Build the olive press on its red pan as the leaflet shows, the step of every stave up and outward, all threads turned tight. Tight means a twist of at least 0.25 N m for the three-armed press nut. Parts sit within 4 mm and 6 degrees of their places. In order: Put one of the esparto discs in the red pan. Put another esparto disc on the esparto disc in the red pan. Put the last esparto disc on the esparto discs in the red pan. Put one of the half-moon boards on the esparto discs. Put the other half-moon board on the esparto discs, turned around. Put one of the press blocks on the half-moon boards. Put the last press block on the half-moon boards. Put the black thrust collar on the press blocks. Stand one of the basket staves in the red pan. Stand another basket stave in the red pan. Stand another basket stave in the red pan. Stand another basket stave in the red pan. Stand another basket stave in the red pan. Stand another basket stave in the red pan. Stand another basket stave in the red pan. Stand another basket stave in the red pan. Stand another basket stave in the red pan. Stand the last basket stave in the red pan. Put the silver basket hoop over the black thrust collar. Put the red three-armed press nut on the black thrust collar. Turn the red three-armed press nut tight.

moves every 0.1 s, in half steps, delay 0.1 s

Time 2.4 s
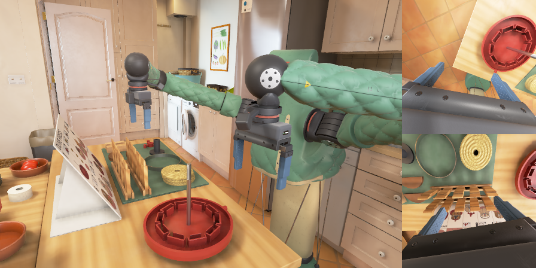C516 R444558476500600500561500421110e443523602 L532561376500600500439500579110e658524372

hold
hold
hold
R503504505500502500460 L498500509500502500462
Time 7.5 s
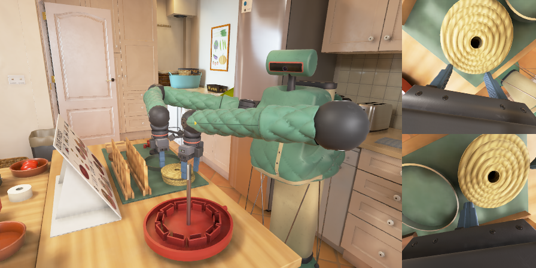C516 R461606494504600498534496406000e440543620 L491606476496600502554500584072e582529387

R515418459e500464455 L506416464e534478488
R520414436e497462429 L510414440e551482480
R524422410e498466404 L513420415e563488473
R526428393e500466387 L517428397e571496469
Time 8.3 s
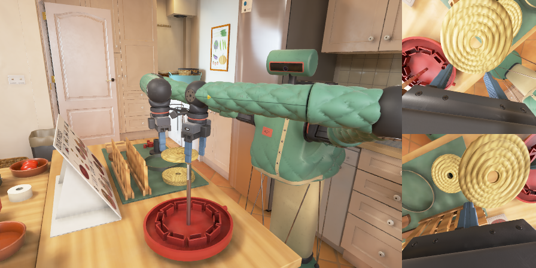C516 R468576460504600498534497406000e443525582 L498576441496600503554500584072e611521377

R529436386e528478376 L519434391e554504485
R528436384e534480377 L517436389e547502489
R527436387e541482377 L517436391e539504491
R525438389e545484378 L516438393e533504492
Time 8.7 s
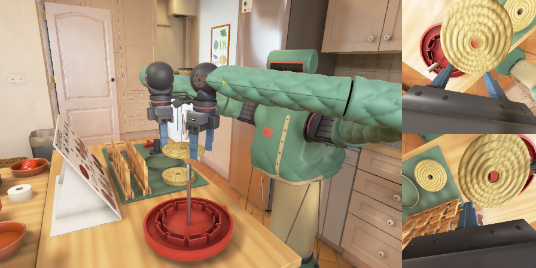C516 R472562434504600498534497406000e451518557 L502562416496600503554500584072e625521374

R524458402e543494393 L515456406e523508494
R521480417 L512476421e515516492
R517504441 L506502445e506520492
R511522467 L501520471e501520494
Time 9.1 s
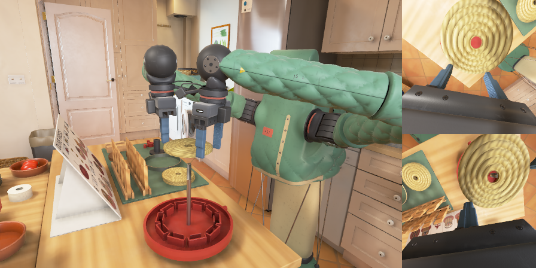C516 R476555414504600498534497406000e459516540 L506555396496600503554500584072e631523373

R507524486 L498522490
R508518498 L498516500
R509506502 L497506505
hold
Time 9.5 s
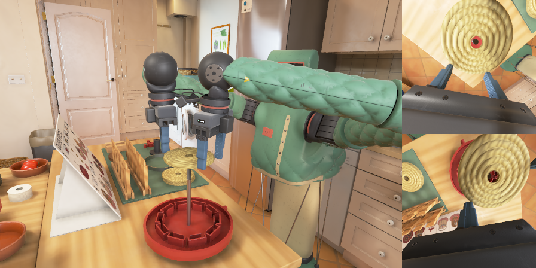C516 R477560411504600498534496406000e459518538 L506560393496600503554500584072e632525372

hold
R506498501
hold
hold
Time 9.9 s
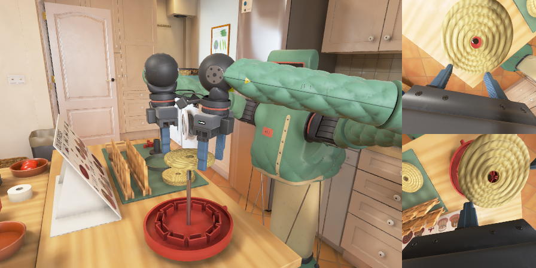C516 R477561410504600498534496406000e459518538 L507561392496600502554500584072e632525372

L497496507
hold
R507500503 L497500507
R505506503 L496506507
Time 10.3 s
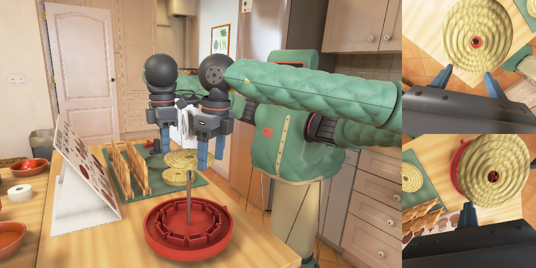C516 R477561411504600497534496406000e459518538 L507561393496600502554500584072e632525372

R505530503 L494528508
R503556503 L494554508
R504582501 L495582505e489538490
R506598501 L497596503e491542490
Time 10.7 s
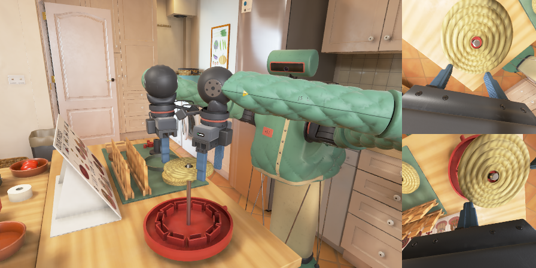C516 R476573411504600498534496406000e456524538 L506573393496600502554500584072e632530370

R509602502 L497600505e491546490
R507600503 L497600507e487548491
R507592503 L497590507e484546492
R507576503 L497574507e486540493
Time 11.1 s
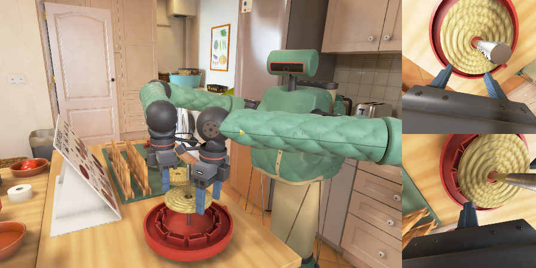C516 R476595411504600498534496406000e453534538 L506595393496600503554500584072e633538368

R507558503 L497556507e485532495
R507538503 L497538505e483526498
R506520501 L497518505e487516499
R506508501 L497506505
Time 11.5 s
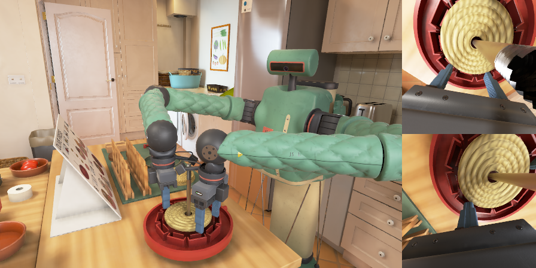C516 R476605411504600498534496406000e452539538 L506605393496600503554500584072e633542368

L497500505
R507498503
R506498501
R506498501
hold
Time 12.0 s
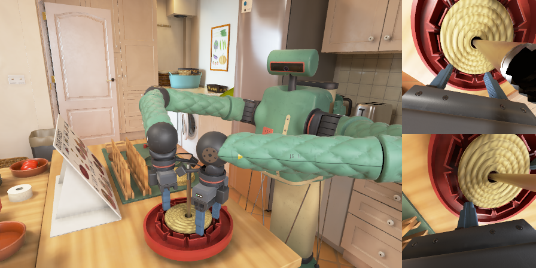C516 R476605411504600498534496406000e452539537 L506605393496600502554500584072e633542368

hold
R505496503 L499496504500498502503
R503496503
R499496504 L502496501
R496496507 L506494499
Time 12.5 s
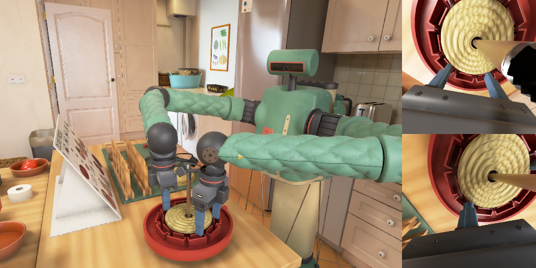C516 R476605411504600497534496406000e452539538 L506605393496600503554500584075e633542367

R494494508 L510492498
R494486508 L508486498
R496466507 L504466501
R497440505 L502440501
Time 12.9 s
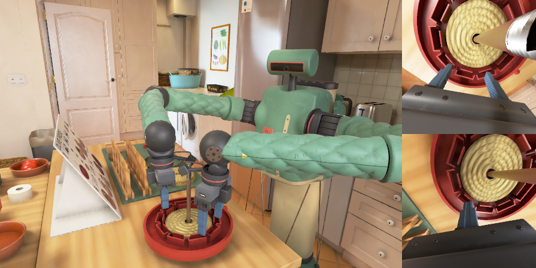C516 R475602412505600497534496406000e452538539 L508602392495600503553500585075e635542367

R500410502 L501408504e487470507
R503388503e518454488 L501388504e486456511
R503374503 L501372504e484456512
R501372504 L501372504e482458512
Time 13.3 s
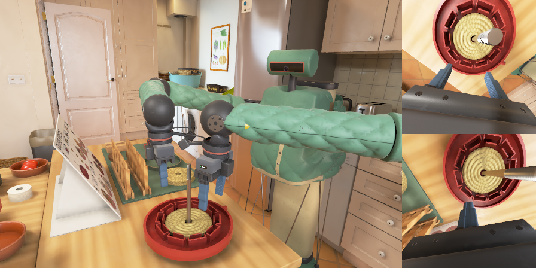C516 R475579412505600497534496406000e455527540 L508579392495600503553500585075e635532369

R498382511 L498382511e478458513
R495402522 L495402522e472466513
R492438545 L492438545e467478510
R488474571 L489474568e465486508
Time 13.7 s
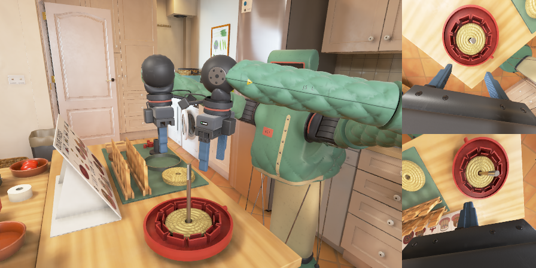C516 R474559417505600497534496406000e456517544 L507559397495600503553500585075e632523372

R484510596 L485512594e459494508
R483538609 L483536611
R482550615500500500500 L484548615
R483552617 L484552615e438510508
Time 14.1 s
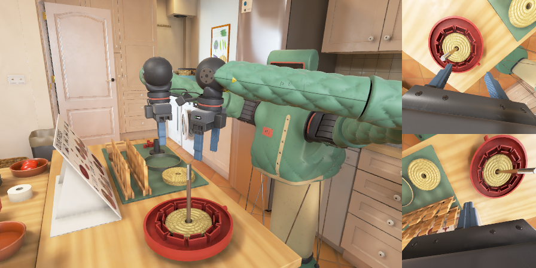C516 R470565439504600497534495406000e447521566 L503565419495600502553501585075e624522374

R483552617 L484552615e433506512
R485552617 L485550617e428506515
R483554617 L485552619e420510519
R481554618 L485552617e415512522
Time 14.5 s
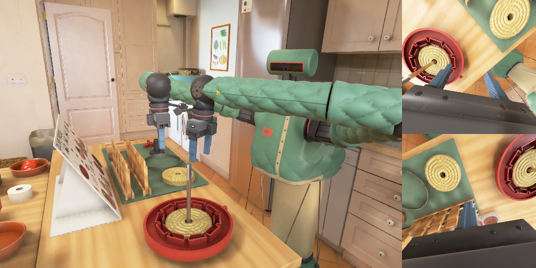C516 R466577465504600496534495406000e441528591 L500577444495600502553501585075e610522377

R482552615 L484552613e414510527
R484556613 L485556610e412514529
R486566596 L488566595e420526525
R490572570 L492570570e433534520
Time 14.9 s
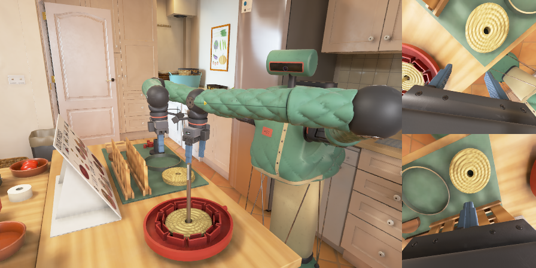C516 R461591489504600496534495406000e440537615 L496591468495600502553501585075e592523383

R496574544 L496574542e449540512
R499566521 L501568520e465540506
R502544508 L502544508e480532501
R502522501 L502522501e489522498
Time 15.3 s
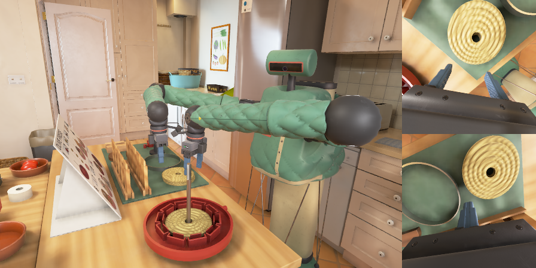C516 R460605495505600497534495406000e440544622 L494605474496600502553500585075e585529385

R504508501 L504508501e492514500
hold
hold
hold
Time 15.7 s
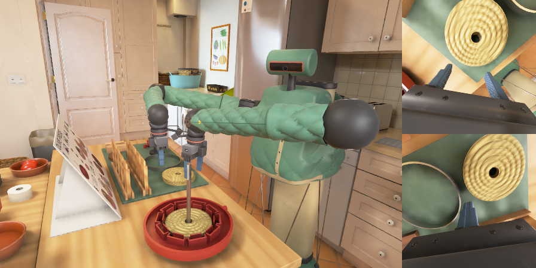C516 R460607495505600497534495406000e440544622 L494607474495600503553500585075e585530385

hold
hold
hold
R504496499
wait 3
R502502500 L500504500500500500496
R503510497 L500512502
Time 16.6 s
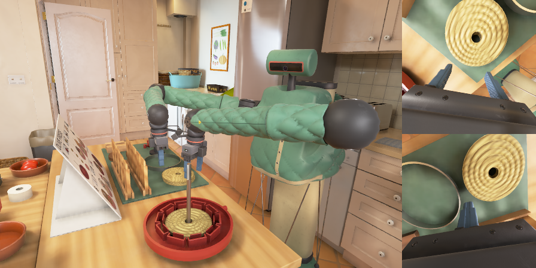C516 R460607495505600497534495406000e440544622 L494607474495600503553500585075e584530385

R505520497 L499520502
R507522496 L497524503
R511516495 L495516505
R513506493 L494506508
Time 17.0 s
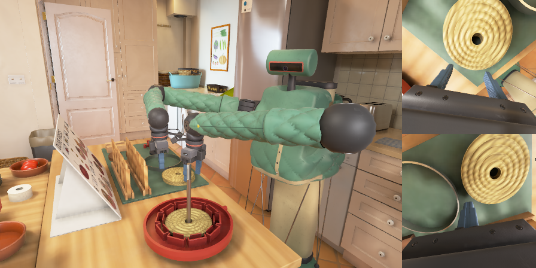C516 R461612494505600497534496406000e440546620 L493612475496600503553500585071e582533385

R513498495 L495498505
R511498495 L497498503
hold
hold
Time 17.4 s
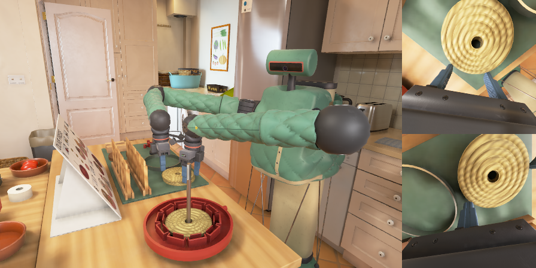C516 R462612494504600497534496406000e439546619 L492612476496600502553500585072e581533386

R507490496 L499490502502500501500
R507478496e500492490 L499478502
R509454496e502480491 L499454502e503482503
R511430493 L500430500
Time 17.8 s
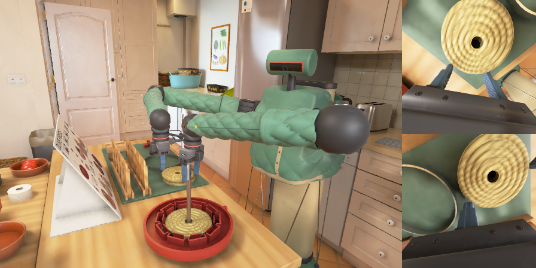C516 R462609494504600498534496406000e440543619 L492610476497600503553500585072e582531386

R512412481 L503412485
R515408461 L504406466
R517416434e497462427 L508414440e548478485
R520426413e498460406 L512426419e560484477
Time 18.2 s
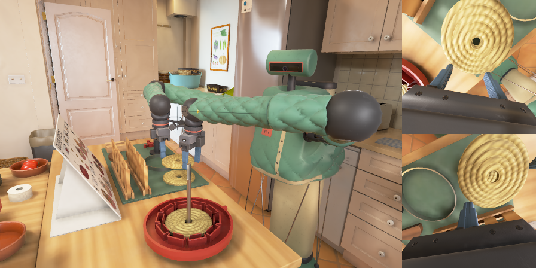C516 R463592488504600497534496406000e440535611 L493592470496600502553500585072e591523384

R524436400e501468393 L515436406e563498473
R526440393e504474386 L515438400e565504472
R526440393e509474383 L515440398e560504477
R526440393e515476383 L517440399e558506478
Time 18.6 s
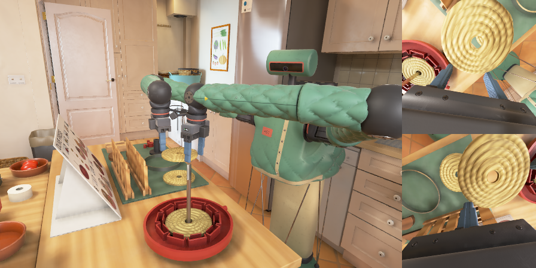C516 R467578467504600498534497406000e442527589 L497578449496600503554499584072e607521378

R526442393e519478382 L517440399e555506481
R526440391e525480381 L517440397e550506484
R526440391e530482382 L515442398e544506487
R526442391e536482383 L515442398e539506491
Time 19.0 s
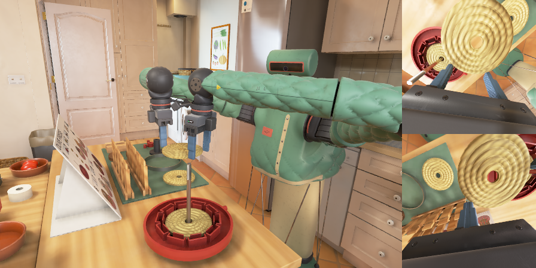C516 R471566444504600498534497406000e448520566 L501567426496600503554499584072e620521375

R526442391 L515440398e533504492
R525446397 L514446404e525506494
R521462409 L513460415e519510493
R519486424 L508482430e511514493
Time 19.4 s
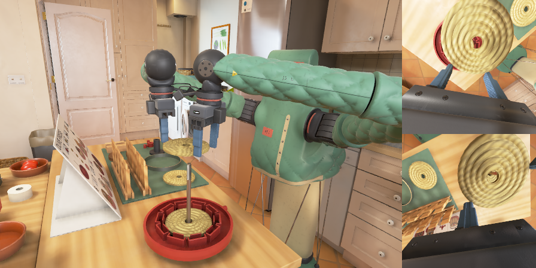C516 R475555421504600498534497406000e457515545 L505556403496600503553499585072e629521373

R514510447 L503508454
R512526471 L501526477
R507526488 L499524494
R508516498 L497514503
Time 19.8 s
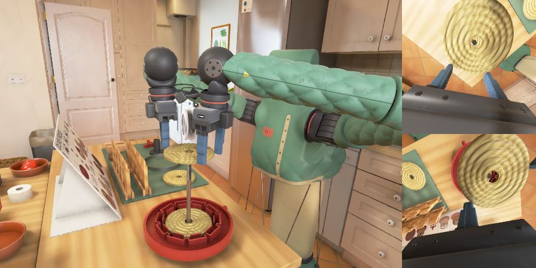C516 R476559411504600498534497406000e459517538 L506559393496600503553499585072e632524372

L497506507
R508498500
hold
hold
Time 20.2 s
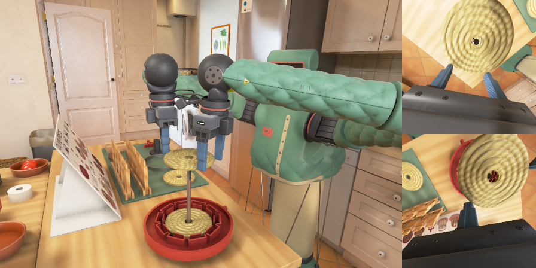C516 R477560410504600498534496406000e459518538 L507561392496600503553500585072e632525372

hold
R507502503 L496500507
R505508503 L496506509
R505530503 L496530509
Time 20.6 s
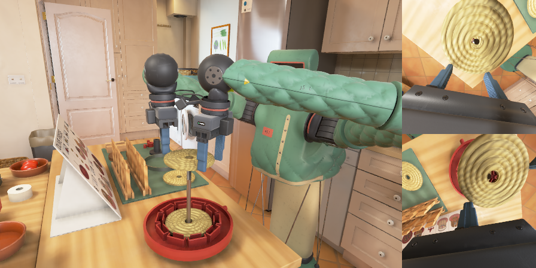C516 R477561410504600497534496406000e459518538 L506561392496600503553500585072e632525372

R504556501 L496556507e492526494
R506582499 L495582505
R506596501 L495594505
R506600501e490558484 L497600507e489546488
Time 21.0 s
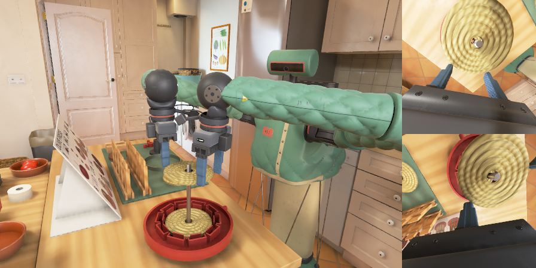C516 R476576411504600497534496406000e456527538 L506576393496600503553500585072e632532370

R508598500e492556483 L497598507e489544490
R509588502e493556481 L498586509e488544493
R507576503e496552482 L498574509e486540493
R506558501 L497556507e485532495
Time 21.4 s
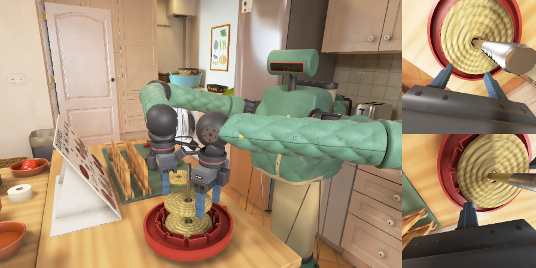C516 R476597411504600498534496406000e453536538 L506597393496600503553499585072e633540368

R506536501 L497536507
R508520500 L497518507
R508510500 L497508507
R506502501
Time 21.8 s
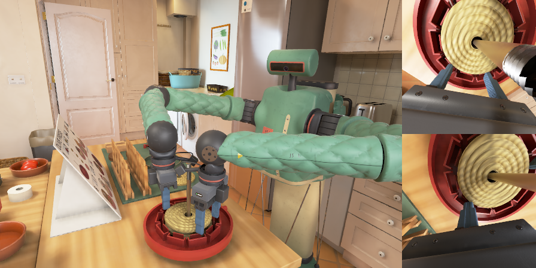C516 R476605411504600497534496406000e453539537 L506605393496600503553499585072e632542367

R506498501
hold
hold
R504496501 L497496505500500502504
L499496504
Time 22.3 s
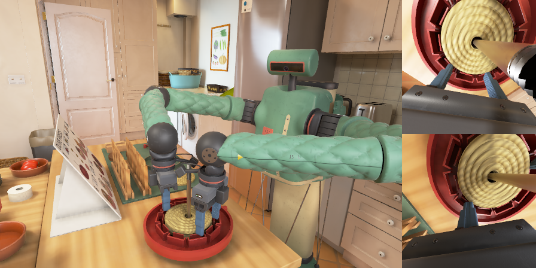C516 R476605411504600497534496406000e453539537 L506605393496600503553500585072e632542367

R501496504 L503496503
R496496507 L508496500
R492492508 L508492498
R494484508 L508486498
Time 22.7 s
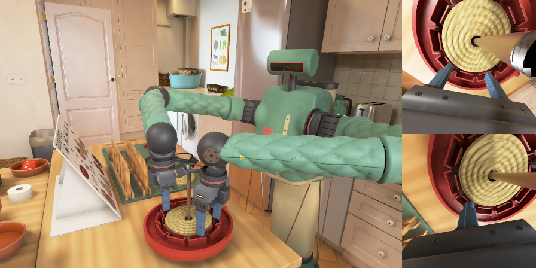C516 R475605411504600497534496406000e452539538 L507605392496600503553500585076e634543367

R497462505 L504464501
R499438504 L503436503e489482505
R501406504 L501404504e487468507
R501386504 L501384504e486460510
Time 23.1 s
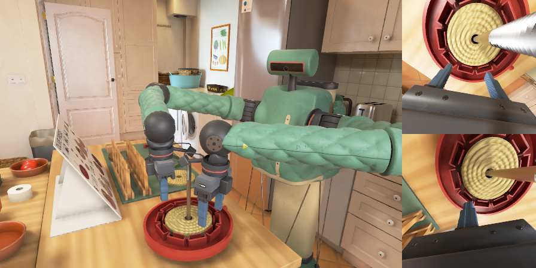C516 R475592412505600497534496406000e453533539 L508592392495600503553500585076e635538368

R500372502 L501374504e484456512
R501370504 L499370504e480458513
R499386515 L499386513e478460513
R496404526 L496404526
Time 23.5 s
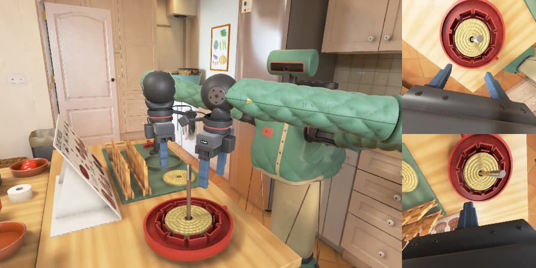C516 R475565413504600497534496406000e457521540 L508566393495600503553500585076e634527371

R492440551 L492440551
R488480579 L489480577
R485516600e465512576 L486516598e459496508
R484540613e460522592 L484540615e450500508
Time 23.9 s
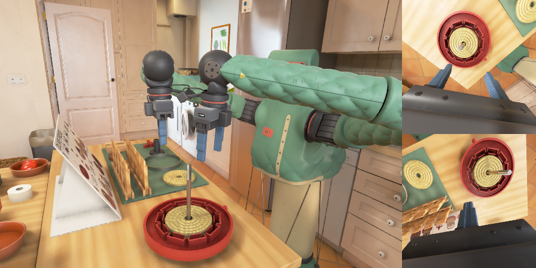C516 R472560428504600497534495406000e451518555 L505560408495600503553500585076e628522373

R483550619e461534596 L485548619e444506507
R484552621e464538601 L485552619e436508509
R483550619e470538600 L486548616e431508514
R484552621e476542606 L485552621e424508516
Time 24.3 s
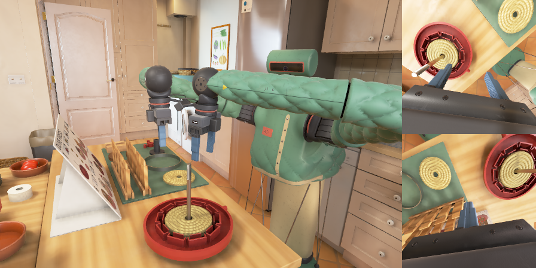C516 R468571454504600497534495406000e444524581 L502572434496600503553500585076e617522375

R484552621e480544606 L484550621e419508521
R482552622e487544608 L484552621e413510523
R483554617e491544603 L486554614e414512527
R486560604e497546593 L487558602e418518526
